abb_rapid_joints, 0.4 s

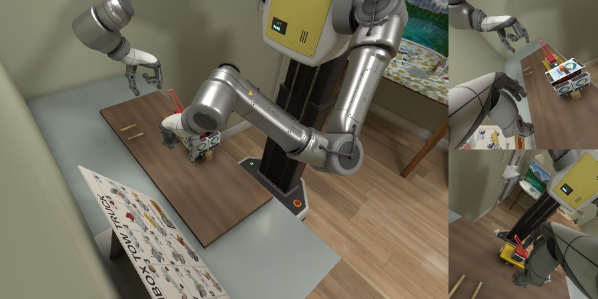R joints 84 46 -81 88 127 -98 -116, 577 -165 1075, -2 1 -100, -99 10 2, 38, tips 12 13 134, 16 88 136, 7 47 80, -11 44 71. L joints 40 28 -24 105 68 -90 -25, 620 95 1035, 0 -1 -100, -18 98 -1, 60, tips 12 -13 134, 25 -89 136, 7 -89 136, -11 -43 71. Torso joints 842. Base. Camera 879 523 1535, -49 -51 -70, -77 64 7
T_ROB_R: MoveAbsJ [84.0,45.5,-80.8,87.6,127.3,-98.1,-116.1], vmax, fine, tool0;
T_ROB_R: g_MoveTo 38.4;
T_ROB_R: Set_thumb [12.5,13.2,133.9];
T_ROB_R: Set_index [16.5,88.5,135.6];
T_ROB_R: Set_middle [7.2,47.1,79.7];
T_ROB_R: Set_ring [-10.7,43.5,71.1];
T_ROB_L: MoveAbsJ [40.0,27.6,-23.9,105.5,67.9,-90.3,-25.3], vmax, fine, tool0;
T_ROB_L: g_MoveTo 59.8;
T_ROB_L: Set_thumb [12.4,-12.8,134.1];
T_ROB_L: Set_index [25.4,-89.1,135.6];
T_ROB_L: Set_middle [7.2,-88.6,135.6];
T_ROB_L: Set_ring [-10.6,-43.3,71.1];
Set_torso [842.4];
Set_base [0.0,0.0,0.0];

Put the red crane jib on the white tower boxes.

T_ROB_R: MoveAbsJ [83.3,42.4,-80.2,77.2,124.1,-102.4,-122.0], vmax, fine, tool0;
T_ROB_R: Set_thumb [12.6,13.3,134.0];
T_ROB_R: Set_index [16.7,89.0,135.6];
T_ROB_R: Set_middle [7.2,47.7,79.0];
T_ROB_R: Set_ring [-11.3,43.1,71.3];
T_ROB_L: MoveAbsJ [40.0,27.7,-23.9,105.7,67.9,-90.3,-25.2], vmax, fine, tool0;
T_ROB_L: g_MoveTo 59.7;
T_ROB_L: Set_thumb [12.2,-12.8,134.1];
T_ROB_L: Set_index [25.7,-89.7,135.6];
T_ROB_L: Set_middle [7.2,-88.9,135.6];
T_ROB_L: Set_ring [-10.5,-43.4,70.5];
